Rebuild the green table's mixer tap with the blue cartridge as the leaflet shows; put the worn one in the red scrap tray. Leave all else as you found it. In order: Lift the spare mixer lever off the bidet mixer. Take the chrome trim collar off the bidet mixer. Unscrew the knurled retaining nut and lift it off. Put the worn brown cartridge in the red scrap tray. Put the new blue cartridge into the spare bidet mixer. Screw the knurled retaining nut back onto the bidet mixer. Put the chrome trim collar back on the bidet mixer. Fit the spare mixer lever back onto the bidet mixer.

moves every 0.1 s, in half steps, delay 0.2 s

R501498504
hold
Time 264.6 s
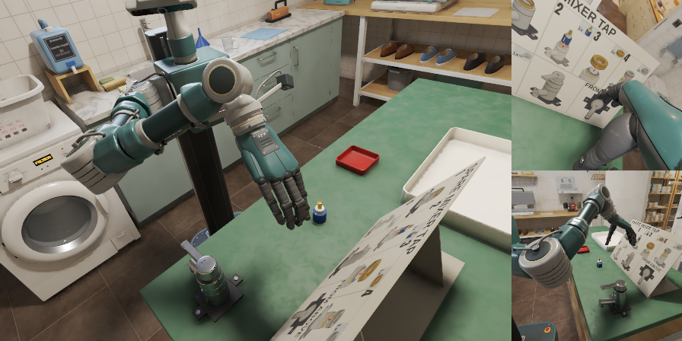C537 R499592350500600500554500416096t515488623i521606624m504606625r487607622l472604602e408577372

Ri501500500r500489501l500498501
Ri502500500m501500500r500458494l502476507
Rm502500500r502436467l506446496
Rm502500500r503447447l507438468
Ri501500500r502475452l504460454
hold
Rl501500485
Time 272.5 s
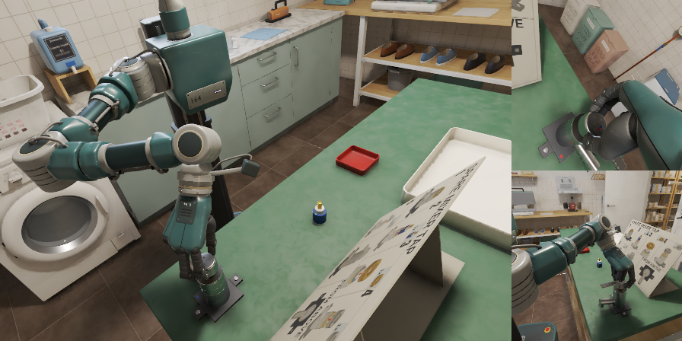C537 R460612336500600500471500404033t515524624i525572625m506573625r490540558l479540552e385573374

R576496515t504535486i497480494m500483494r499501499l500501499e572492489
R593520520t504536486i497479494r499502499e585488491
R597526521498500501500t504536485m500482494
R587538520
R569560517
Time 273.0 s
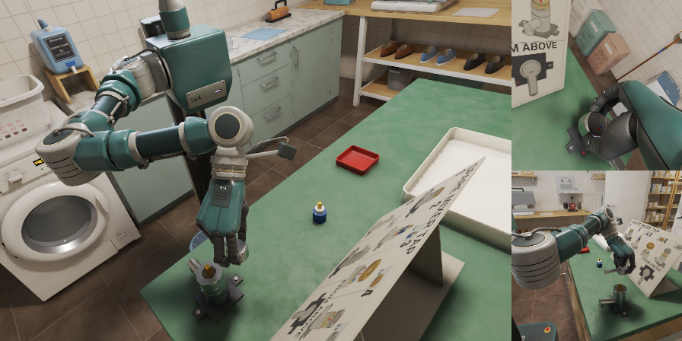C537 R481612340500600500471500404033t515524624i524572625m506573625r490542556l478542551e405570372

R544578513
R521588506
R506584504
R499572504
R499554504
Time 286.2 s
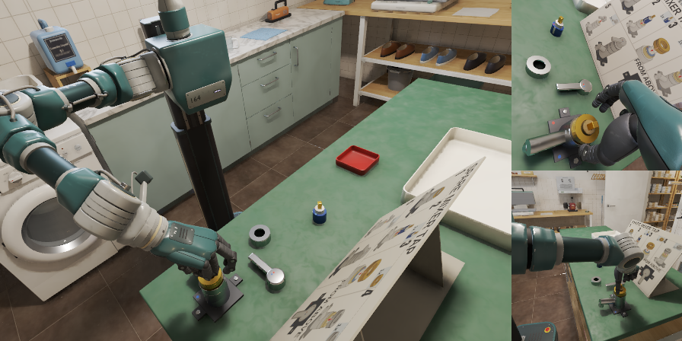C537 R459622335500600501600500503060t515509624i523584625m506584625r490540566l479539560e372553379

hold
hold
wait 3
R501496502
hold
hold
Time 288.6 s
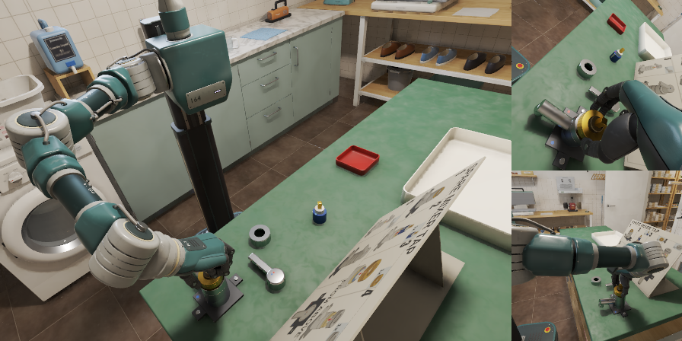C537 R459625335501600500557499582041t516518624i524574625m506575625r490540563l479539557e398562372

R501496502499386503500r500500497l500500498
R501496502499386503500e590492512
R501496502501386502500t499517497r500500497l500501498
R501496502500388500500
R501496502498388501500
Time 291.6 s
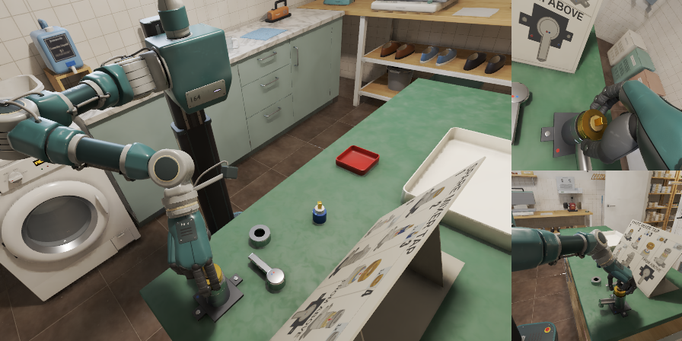C537 R459625335501600500491500400048t515515624i525577625m507578626r490543556l478541551e382555375

R501498502499614503500t500497500m500503500r500498507l501498506
R500494500499614503500l500499504
R501496502499614503500r500500504l500500503e592504499
R501498502499614503500r500500502l500500502e589492507
R501496502498614501500r500500502e578498508
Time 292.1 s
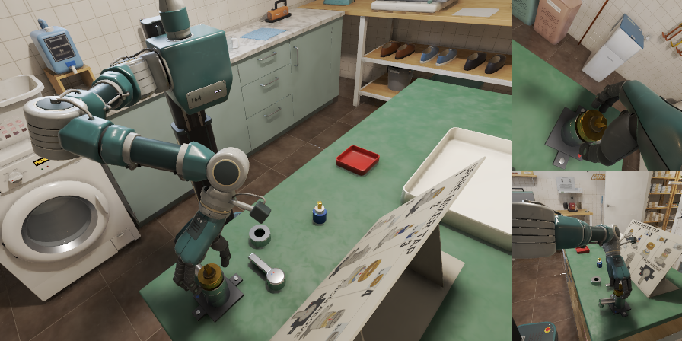C537 R459625335500600500413500451057t515510624i524583625m507583626r490541563l478540557e408556372

R501496502498614501500
R501496502498612501500r500500502l500500501
R499500503500612500500e535540503
R499500503500612500500
R499498504498612501500l501499501
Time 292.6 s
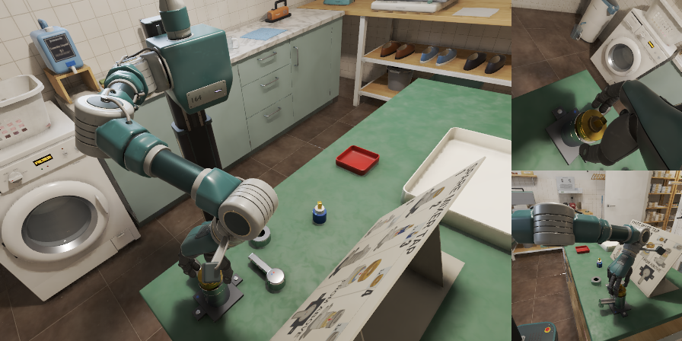C537 R460625335500600500416500554058t515510624i524583625m507583626r490541566l478540559e422561374

R499498504498612501500
R497500505498612501500
R497500505498612501500
R499500504497614499500
R499498504497614499500e377486505
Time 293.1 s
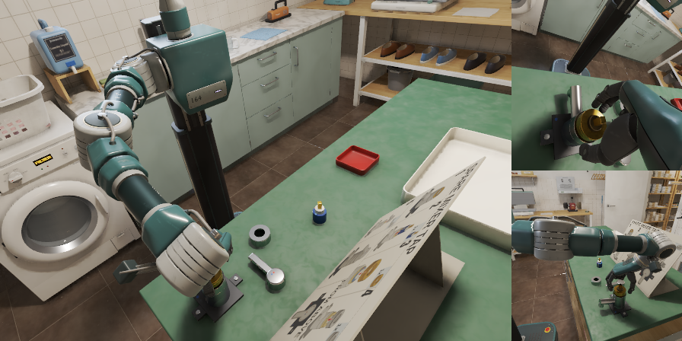C537 R460625335499600500506500600058t515510624i524583625m507583626r490541566l479539560e409565372

R500496506497612499500
R502498506497612499500
R502498506497610499500
R502498506497602499500
R502498506497566497500
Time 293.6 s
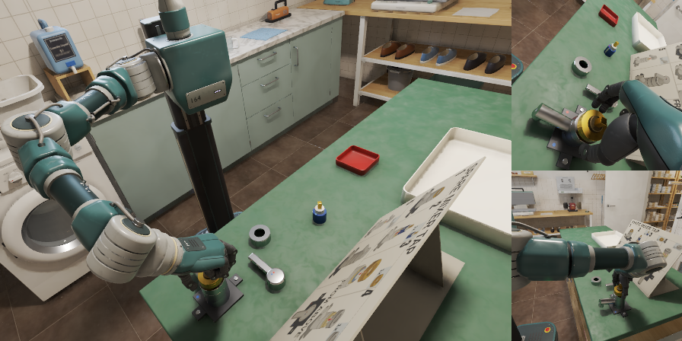C537 R459625335499600501591501542058t515510624i524583625m507583626r490541566l479539560e378560376

R504498505497526497500
hold
hold
hold
hold
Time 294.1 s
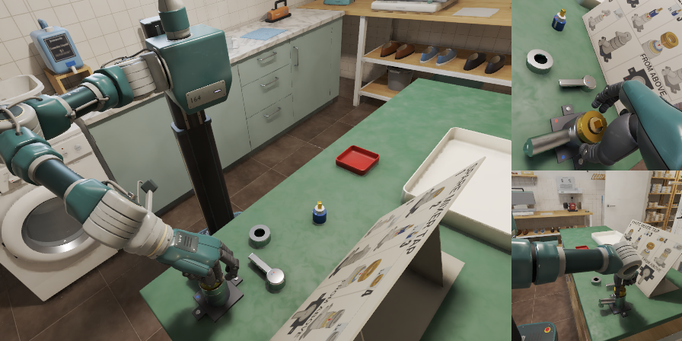C537 R460625335501600500600499503058t515510624i524583625m507583626r490541566l479539560e371558379

R499498504
R499500504
R499500504
hold
hold
R499498504500496500500t500502500i500498500m500498500
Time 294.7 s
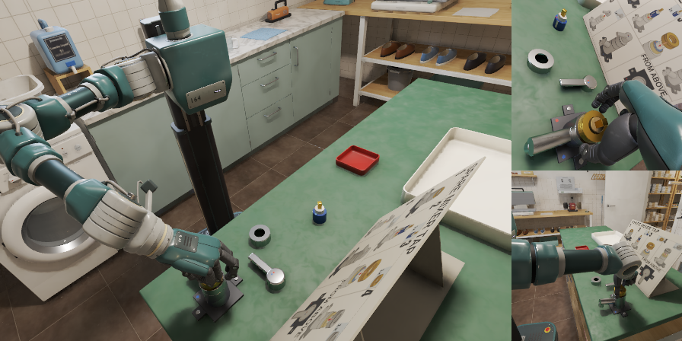C537 R459625335501600500600499503058t515510624i524583625m507583626r490541566l479539560e371558379

R501498504500492500500t500505500i500495500m500495500
R501498502t500505500m500495500
R501498502500496500500t500505500i500495500m500495500
Rt500504500i500495500m500494500e506494498
R501498504498498501500t500504500i500495500m500494500
R501498504498496501500t500504500i500495500m500499500
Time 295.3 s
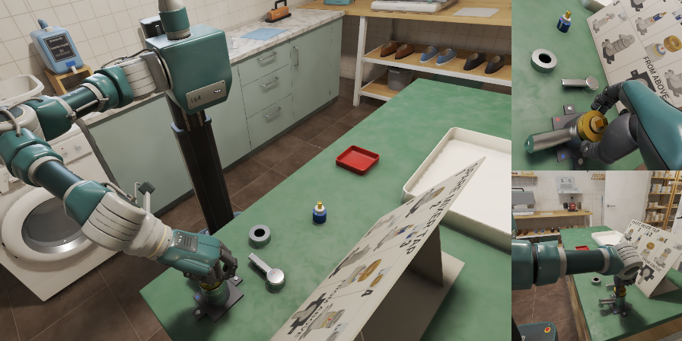C537 R459625336501600501600499508047t515516624i524577625m506577626r490541566l479539560e372558378

R501498502500488500500t500499500i500495500
R499498503501454502500t500504500i500498500m500496499r500500499
R499498503501414502500t500511498i499495499m500492498r500500497l500500498
R501500502502394499500t501519497i499491498m499489497
R500498500502388499500t501519496i499490498r500500497l501500497
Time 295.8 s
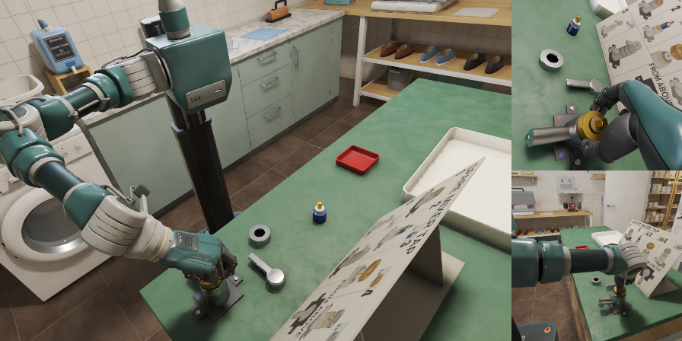C537 R459625336500600500594501533043t516517625i524574626m506576626r490541566l479539560e379560375

R501498502500386500500t500519496i499489498m500489497r500500497l501501497
R503498501500386500500t499518496m500488497
R501496502500388500500t498518496r500500497l500500498
R501496502501388502500r500500497l500500498
R501496504501386502500e588492513
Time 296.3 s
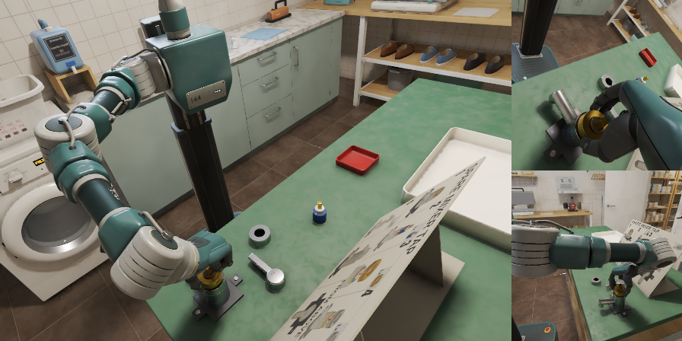C537 R459625335501600500518500598040t517519624i524574626m506574626r490541561l479540556e410565372

R503496503501386502500r500501497l500501498
R503496503500386500500
R501496504498386501500e503462503
R501496504498386501500t497519496r499501498l500501498
R501496504501386502500
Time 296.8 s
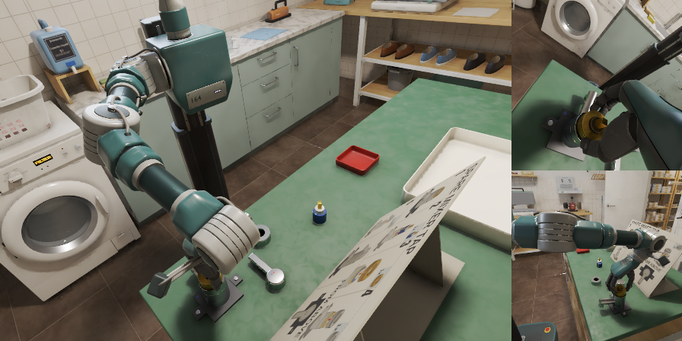C537 R459625335501600501423500564040t517518624i524573626m506574626r491541558l479540553e421559374

R502496506500386500500
R502496506500386500500
R500496506500386500500e440460503
R500498506500386500500
R501498508499386498500
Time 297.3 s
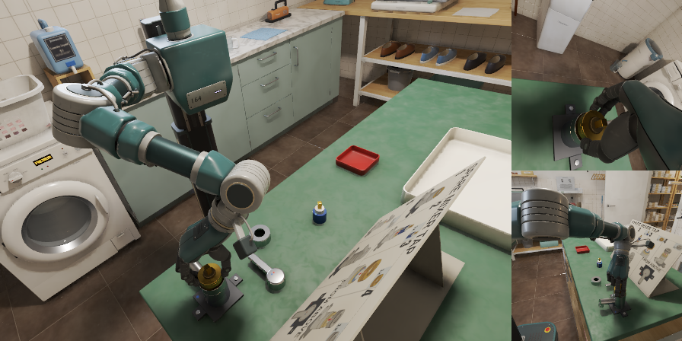C537 R459625335500600500407500463040t517518624i524573626m506574626r490542556l478541551e409548374

R501498508501386497500e394508505
R501498508502386499500
R501498508499386498500e390524517
R499498509499388498500e392534523
R499498509501394497500e409530526
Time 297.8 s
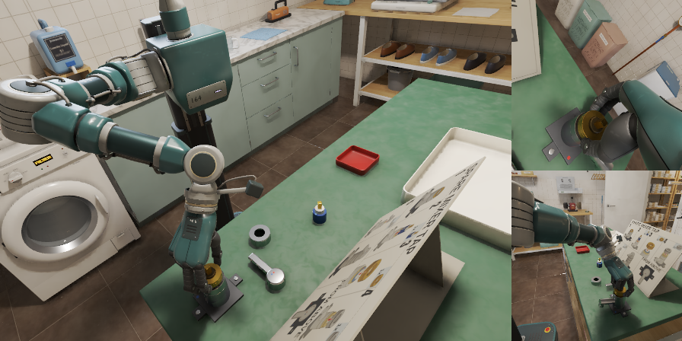C537 R460625335499600500487500401040t517518624i524573626m506574626r490542556l478541551e383548376

R498498507499426496500t496518496r500501500l500501500e443518519
R497498505499468496500
hold
hold
R499498503500500500500
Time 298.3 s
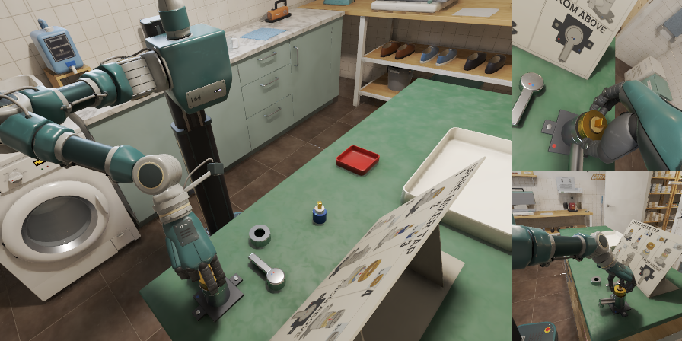C537 R460624335500600500549500413040t515518624i524573626m506574626r490543556l478542551e370552380

hold
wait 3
R497498505499504498500t499509499i499495499m500494498
R496498506499508498500t499500500i500499500m500499500
R496498506500508500500t500499500i500501500m500501500
R497498505500514500500t500498500i500501500m500501500
